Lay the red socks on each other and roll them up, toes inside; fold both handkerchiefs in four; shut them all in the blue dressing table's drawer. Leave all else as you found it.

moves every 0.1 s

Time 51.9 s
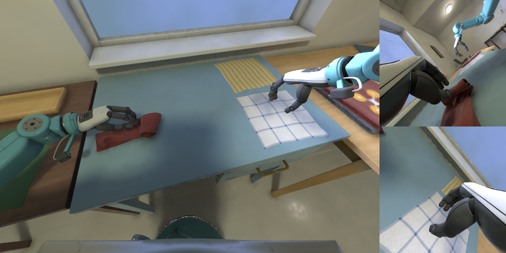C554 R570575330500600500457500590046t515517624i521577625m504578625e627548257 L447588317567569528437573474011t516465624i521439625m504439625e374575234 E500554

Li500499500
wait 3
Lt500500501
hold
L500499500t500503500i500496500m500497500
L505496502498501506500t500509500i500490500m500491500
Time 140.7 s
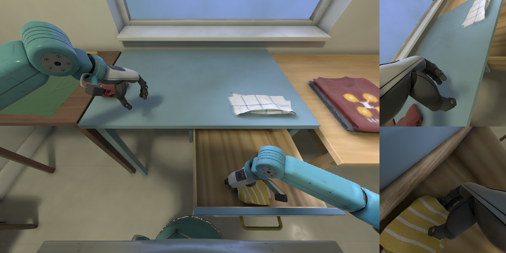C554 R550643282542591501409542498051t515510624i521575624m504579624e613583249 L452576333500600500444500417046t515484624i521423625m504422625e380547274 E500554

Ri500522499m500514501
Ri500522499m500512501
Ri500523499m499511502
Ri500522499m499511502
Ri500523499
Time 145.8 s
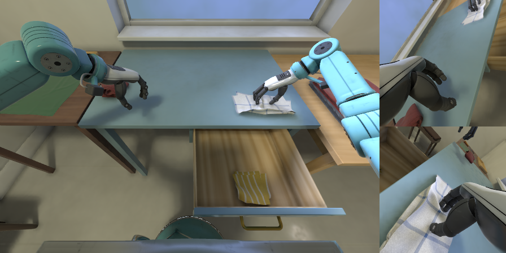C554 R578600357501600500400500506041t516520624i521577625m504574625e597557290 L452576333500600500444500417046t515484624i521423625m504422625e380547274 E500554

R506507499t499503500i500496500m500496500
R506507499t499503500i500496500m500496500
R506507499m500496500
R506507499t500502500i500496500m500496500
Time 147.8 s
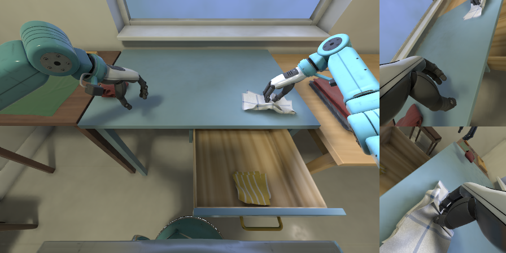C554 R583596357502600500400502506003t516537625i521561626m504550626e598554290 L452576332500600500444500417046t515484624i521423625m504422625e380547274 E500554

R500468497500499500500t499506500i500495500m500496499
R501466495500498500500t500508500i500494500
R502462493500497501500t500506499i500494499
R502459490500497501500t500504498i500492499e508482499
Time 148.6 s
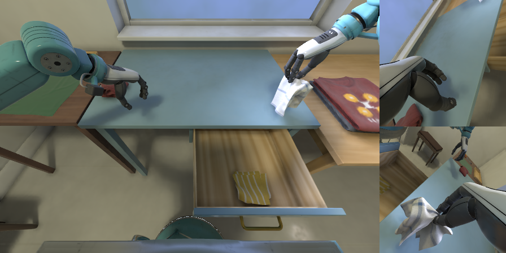C554 R584565351500600500400500499001t515535626i521552626m504549627e603541290 L452576333500600500444500417046t515484624i521423625m504422625e380547274 E500554

R500500500t502529488i498484492m501490494
Rt504538482i498479489m501486492
hold
hold
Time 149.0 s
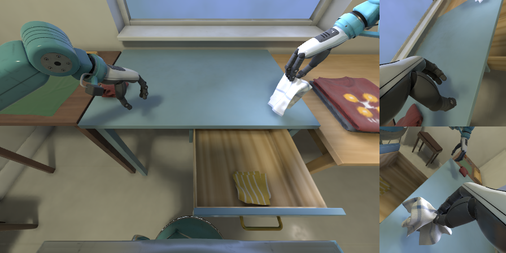C554 R584565351500600500400500499000t515536626i519552625m505550627e603541290 L452576333500600500444500417046t515484624i521423625m504422625e380547274 E500554

hold
hold
hold
hold
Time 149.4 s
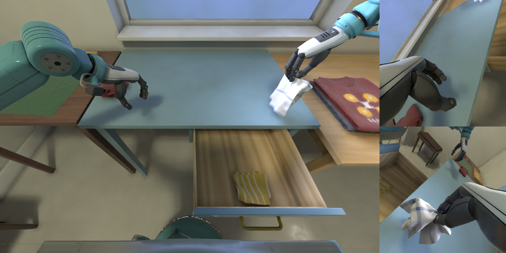C554 R584565351500600500400500499000t516536626i520552625m505550627e603541290 L452576333500600500444500417046t515484624i521423625m504422625e380547274 E500554

hold
hold
hold
hold
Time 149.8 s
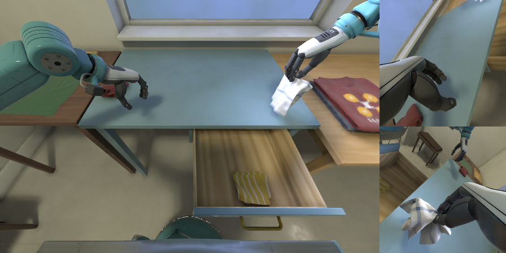C554 R584565351500600500400500499000t516536626i520552625m505550627e603541290 L452576333500600500444500417046t515484624i521423625m504422625e380547274 E500554

hold
R504501486e517505484
R507502471e531511471
R509504460
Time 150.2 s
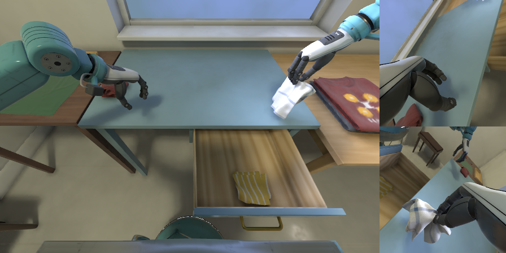C554 R585566345501600500400501499000t516536626i520552625m505550627e609543284 L452576333500600500444500417046t515484624i521423625m504422625e380547274 E500554

R509504459
R509504457
R510504455
R511505452
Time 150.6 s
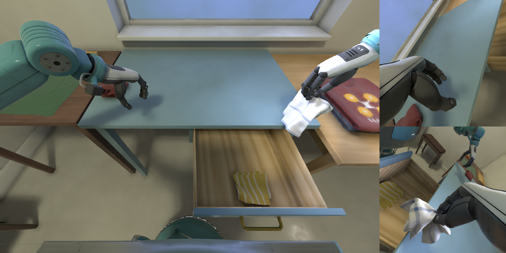C554 R589567328501600500400501499000t516536626i520552625m505550627e622547268 L452576332500600500444500417046t515484624i521423625m504422625e380547274 E500554

R512507451
R511517456
R510530463
R508543474
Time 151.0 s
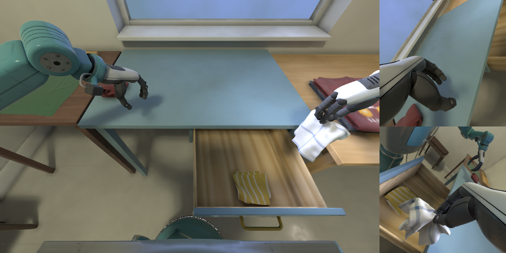C554 R594574310500600500400500499000t516536626i520552625m505550627e631542247 L452576333500600500444500417046t515484624i521423625m504422625e380547274 E500554

R506551484
R505554489
R505554493
R503550504
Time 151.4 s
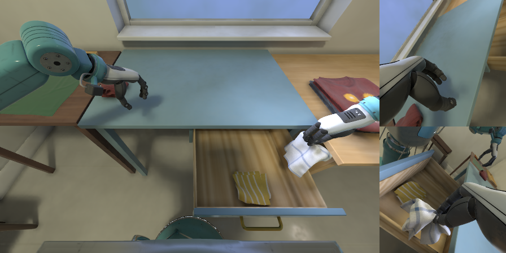C554 R597596305500600499400500499000t516536626i520552625m505550627e633540240 L452576332500600500444500417046t515484624i521423625m504422625e380547274 E500554

R501546515
R499541522
R496535522
R488528514501500498500
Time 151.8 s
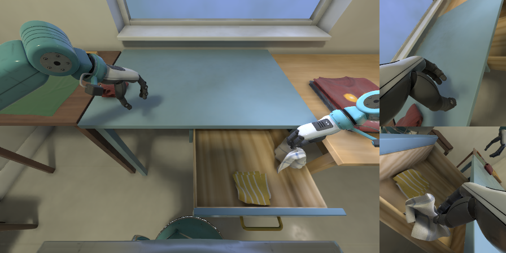C554 R596614312500600499400499499000t516536626i520552625m505550627e629554248 L452576332500600500444500417046t515484624i521423625m504422625e380547274 E500554

R480522505501500496500e495510508
R473515500501500495500
R469510500500500494500
R466509500500500493500
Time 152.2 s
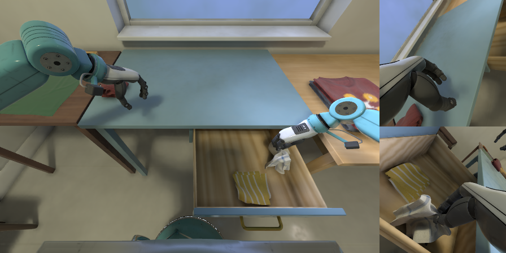C554 R586621313506600500400506499000t516536626i520552625m505550627e627558251 L452576333500600500444500417046t515484624i521423625m504422625e380547274 E500554

R464509500500500492500
R464512500500500492500
R465515500500500491500
R467519500501500491500
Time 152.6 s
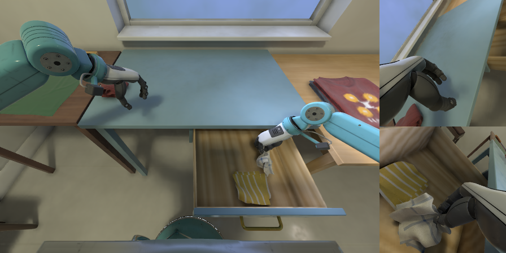C554 R572626313518598500402518499000t516536626i520552625m505550627e622564257 L452576333500600500444500417046t515484624i521423625m504422625e380547274 E500554

R468521500501500490500
R471523500500500490500
R474523500500500491500
R478522500500500492500
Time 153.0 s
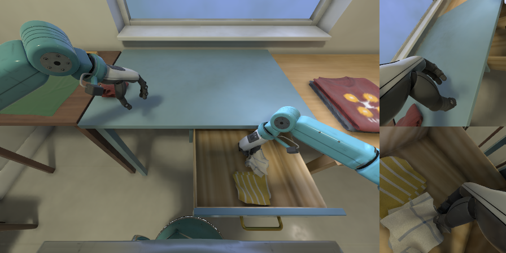C554 R560635313532595500405532499000t516536626i520552625m505550627e614572264 L452576332500600500444500417046t515484624i521423625m504422625e380547274 E500554

R480521499500500492500
R482520500500500493500
R485518500500500494500
R491511500
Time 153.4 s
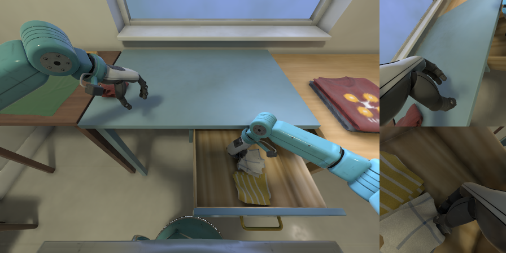C554 R553644313542591500409542499000t516536626i520552625m505550627e606578269 L452576332500600500444500417046t515484624i521423625m504422625e380547274 E500554

Rm500486492
hold
hold
hold
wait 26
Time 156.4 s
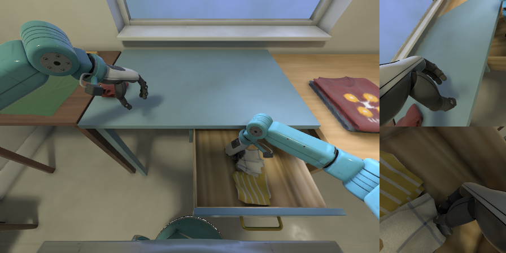C554 R552644313542591500409542499000t516536626i520552625m505550627e605579269 L452576332500600500444500417046t515484624i521423625m504422625e380547274 E500554

R504494500500500502500
R509487500500500504500
R512483500500500505500
R513481500500500506500
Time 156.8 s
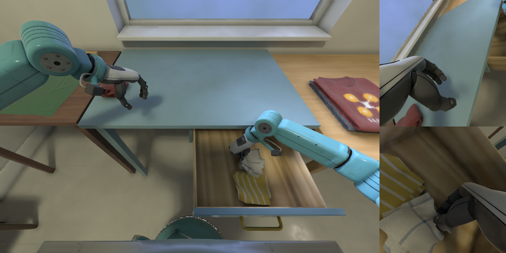C554 R556639313537593500407537499000t516537626i520552625m505550627e609576267 L452576333500600500444500417046t515484624i521423625m504422625e380547274 E500554

R515480500500500507500
R517479501500500507500e518482490
R519478501500500507500
R522478500500500508500
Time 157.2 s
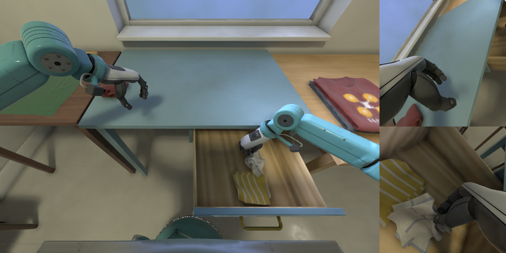C554 R563631313527596500404527499000t516537626i520552625m505550627e616569263 L452577333500600500444500417046t515484624i521423625m504422625e380547274 E500554

R524478500500500509500
R525478500500500509500
R527480500500500508500
R528481500500500507500
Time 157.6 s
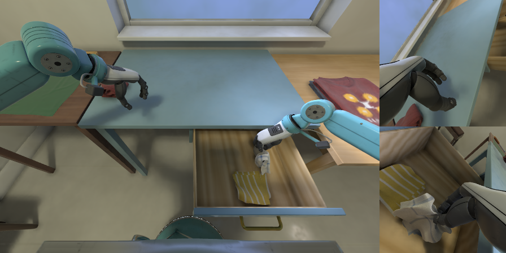C554 R573622313515599501401515499000t516537626i520552625m505550627e623562257 L452577333500600500444500417046t515484624i521423625m504422625e380547274 E500554

R529483501500500507500
R530484500499500507500
R530486500499500506500
R529486500500500506500
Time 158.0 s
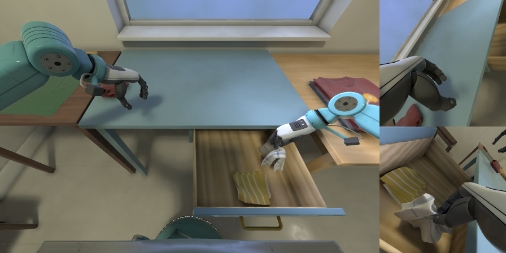C554 R585615314505600500400505499000t516537626i520552625m505550627e627556252 L452577333500600500444500417046t515484624i521423625m504422625e380547274 E500554

R526487500500500505500
R522490500500500504500
R513494500
hold
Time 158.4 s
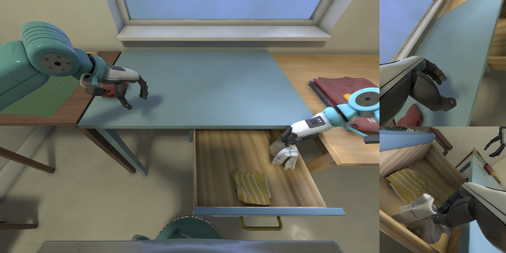C554 R592612314500600500400500499000t516537626i520552625m505550627e629554249 L452577333500600500444500417046t515484624i521423625m504422625e380547274 E500554

hold
hold
hold
hold
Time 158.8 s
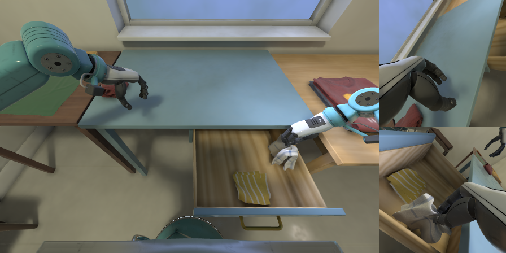C554 R592612314500600500400500499000t516537626i520552625m505550627e629553249 L452576333500600500444500417046t515484624i521423625m504422625e380547274 E500554

hold
hold
hold
hold
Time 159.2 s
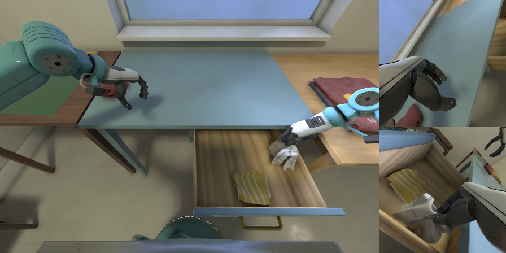C554 R592612314500600500400500499000t516537626i520552625m505550627e629553249 L452576333500600500444500417046t515484624i521423625m504422625e380547274 E500554

hold
hold
hold
R499493493 L504498502499501499500t500498500i500502500m500502500
R499485486 L509496505498502498500t500495500i500505500m500505500
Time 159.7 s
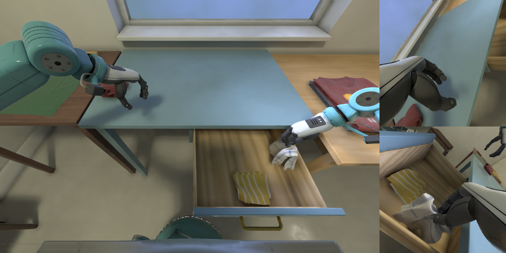C554 R592611313500600500400500499000t516537626i520552625m505550627e629553248 L453576333501600499444500417046t515484624i521423625m504423625e380547274 E500554

R499480481500500501500 L512494507498503497500i500505500
R498478480 L512494507498503497500t500496500i500505500m500505500
R496475481 L513493508498503497500t500496500i500504500m500504500
R495471484499499501500 L514493508497503497500t500499500i500501500m500501500
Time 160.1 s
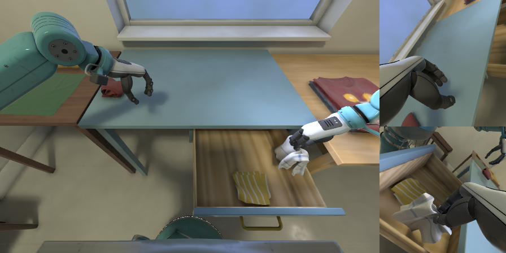C554 R591601305500600501400500499000t516537626i520552625m505550627e633543241 L458574336505600496440500420035t515479624i521429625m504429625e384547279 E500554

R494466490499498502500 L515493509497503496500t500494499i500504499m500502499
R494462496500497502500 L516493509497503496500t500499500i500501500m500501500
R492459500500497502500 L517491510497504495500t500496500i500503500
R491457501499497503500 L518491511496504495500t500492499i500506499m500503500
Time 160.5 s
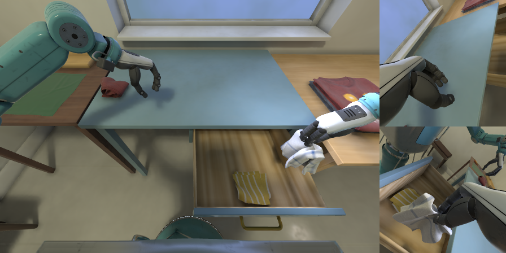C554 R588586302498600500400498495000t516537626i520552625m505550627e633538240 L465571339510599491436499423030t515476624i521432625m504430625e390547284 E500554

R490455502499497503500 L519491511496504495500t499500500i500499500m500501500
R489454503500496503500 L520491511496504495500t500502500
R480459508500493503500e492515532 L521491511495504494500
R471466514499491502500 L521493511494503494500m500499500
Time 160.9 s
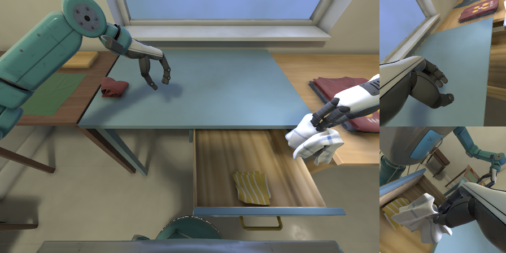C554 R583567304494600500401494489000t516537626i520552625m505550627e631542247 L473566344517597483432500427028t515475624i521431625m504432625e398546290 E500554

R463476520499488501500 L521495511494503494500
R459484522499487501500 L520495510494503493500
R457489522499487501500 L520496509494502493500
R458490522500488501500e469499546 L519497508494501493500
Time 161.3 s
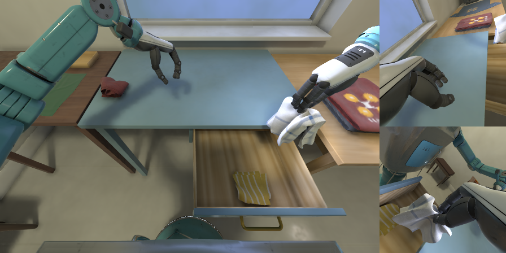C554 R566559312493600497405492471000t516537626i520552625m505550627e620549270 L482564348525593474429499430029t515475624i521431625m504431625e407546295 E500554

R460490521500488501500e471490539 L519498508493501494500
R462489520500488501500e471485535 L519498508493502494500
R464490520500489501500e471485531 L520498508494502493500
R466491519501489501500e471483528 L519497508494501493500
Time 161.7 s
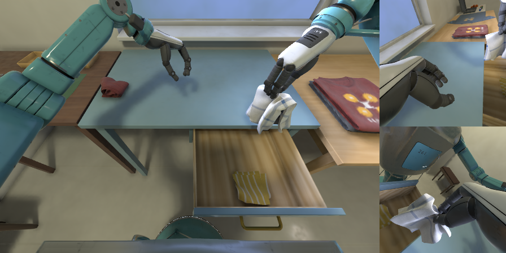C554 R550555320492600495411491456000t516537626i520552626m505550627e607544286 L490563351533587464427499432029t515475624i521431625m504431625e416546298 E500554

R467492517501490501500e471482525 L519498507493501494500
R469492517500490501500e469484522 L518498507493501494500
R470492516500491501500e469482520 L517498507494501494500
R471492515500492501500e469482517 L516498507495501494500
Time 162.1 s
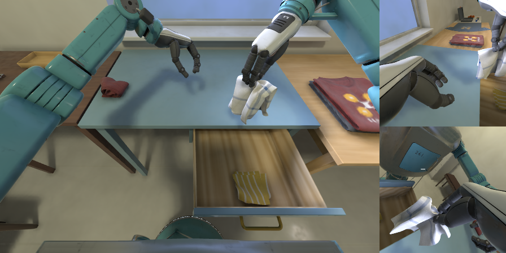C554 R537552327492599493419490443000t516537626i520552626m505550627e594537296 L498562354540580455426499433029t515475624i521431625m504431625e426545301 E500554

R473492515501492501500e468485515 L515499506495501495500
R477494513501493500500e469486513 L514499505495501496500
R485497508500495500500e481490507 L509499504497501498500
Re493495502
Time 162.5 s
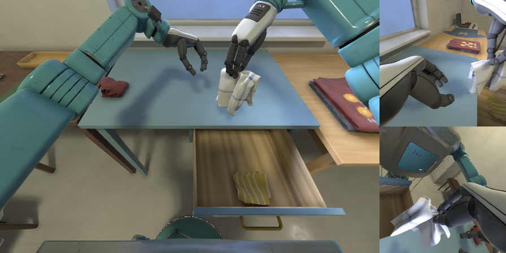C554 R527549332492599493425489435000t516537626i520552626m505550627e582531300 L504561356543574449424500435029t515475624i521431625m504431625e435542302 E500554

L500500500
hold
R500500500
hold
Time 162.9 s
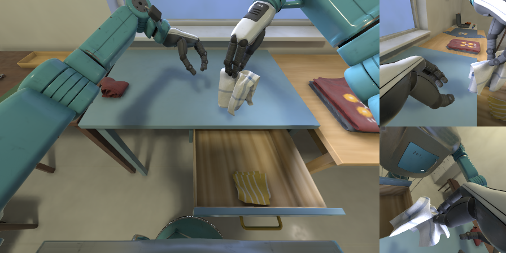C554 R527549332492599493425489435000t516537626i520552626m505550627e582531301 L504561356543574449424500435029t515475624i521431625m504431625e435542302 E500554

hold
hold
hold
hold
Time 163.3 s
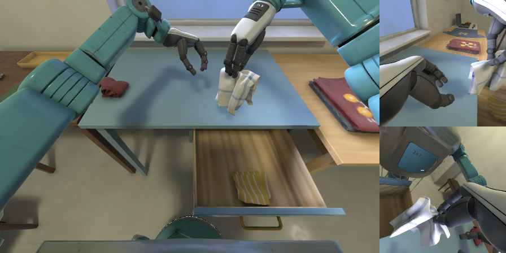C554 R527549332492599493425489435000t516537626i520552626m505550627e582531301 L504561356543574449424500435029t515475624i521431625m504431625e435542302 E500554

hold
hold
hold
hold
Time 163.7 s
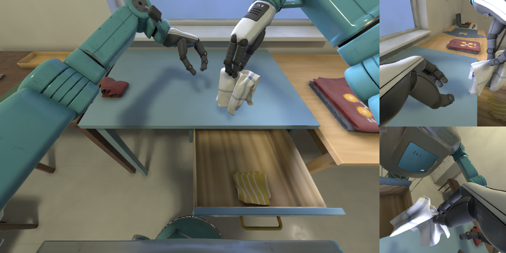C554 R527549332492599493425489435000t516537626i520552626m505550627e582531301 L504561356543574449424500435029t515475624i521431625m504431625e435542302 E500554

hold
hold
hold
hold
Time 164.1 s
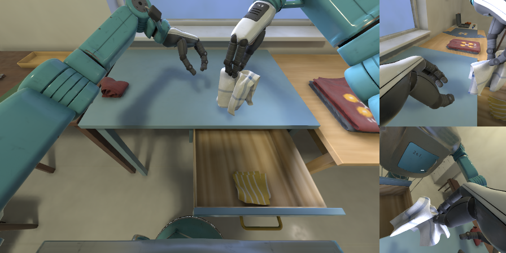C554 R527549332492599493425489435000t516537626i520552626m505550627e582531301 L504561356543574449424500435029t515475624i521431625m504431625e435542302 E500554

hold
hold
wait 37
L506502496500502499500t500502500i500498500m500498500
L513505491499504499500
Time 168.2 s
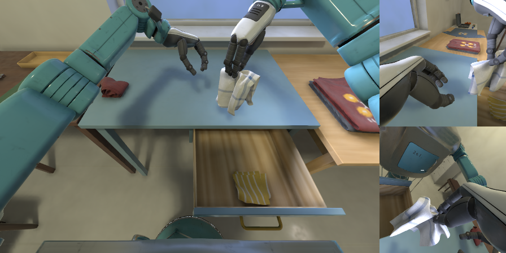C554 R527549332492599493425489435000t516537626i520552626m505550627e582531301 L504562355543574449424500435030t515476624i521430625m504430625e435543302 E500554

L517506488498505499500i500499500
L517506488498505499500
L516506489499506499500
L516507488499506499500
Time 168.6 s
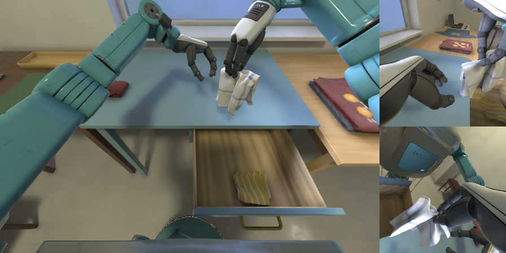C554 R527549332492599493425489435000t516537626i520552626m505550627e582531301 L511564350540572444419500441033t515477624i521429625m504429625e440544302 E500554

L517507488499506499500
L517507487499505499500
L515509487499504499500
L512511487499503500500
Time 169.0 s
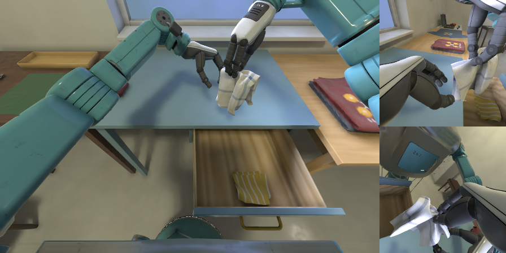C554 R527549332492599493425489435000t516537626i520552626m505550627e582531301 L518567345537571440415500448033t515477624i521429625m504429625e444547301 E500554

L509512488
L507512489
L504511490
L503509491
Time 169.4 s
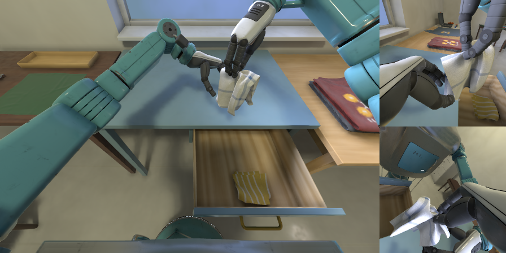C554 R527549332492599493425489435000t516537626i520552626m505550627e582531301 L521572340536571439414500449033t515477624i521429625m504429625e443552301 E500554

L503508492e492508499
L502507493e493506499
L501504496e495504499
hold
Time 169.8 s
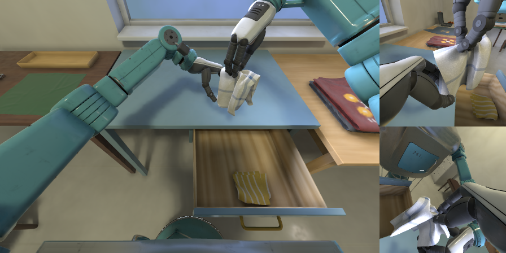C554 R527549332492599493425489435000t516537626i520552626m505550627e582530301 L522575337536571439414500449033t515477624i521429625m504429625e440555300 E500554

hold
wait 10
Lt500497500i500503500m500503500
Lt500496500i500505500m500504500
Lt500496500m500504500
